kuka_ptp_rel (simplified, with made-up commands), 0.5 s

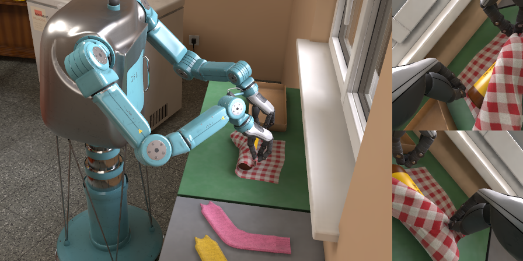R joints 45 14 -43 91 16 -77 32, 571 -80 57, 1 0 -100, 98 20 1, 0, tips 14 37 125, 20 49 125, 4 50 126. L joints 44 16 -41 92 18 -76 29, 573 96 57, 0 -1 -100, -98 21 -1, 0, tips 15 -41 124, 21 -52 126, 4 -52 125. Torso joints 288. Base. Camera 538 -1365 955, -12 84 -54, 99 16 4

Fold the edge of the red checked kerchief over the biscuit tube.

R: PTP_REL {A1 0.05, A2 -0.02, A3 0.02, A4 -0.08, A5 0.04, A6 0.02, A7 -0.04}
R: GRIP(28.7)
R: SET_thumb({thumb_x -1.1, thumb_y -22.0, thumb_z 2.9})
R: SET_index({index_x 1.0, index_y 17.2, index_z 0.8})
R: SET_middle({middle_x -0.3, middle_y 15.5, middle_z 0.0})
L: PTP_REL {A1 0.03, A2 -0.03, A3 -0.01, A4 -0.09, A5 0.00, A6 0.03, A7 -0.02}
L: GRIP(24.7)
L: SET_thumb({thumb_x -0.3, thumb_y 10.0, thumb_z 0.1})
L: SET_index({index_x 0.0, index_y -9.7, index_z 0.0})
L: SET_middle({middle_x 0.0, middle_y -9.4, middle_z -0.4})
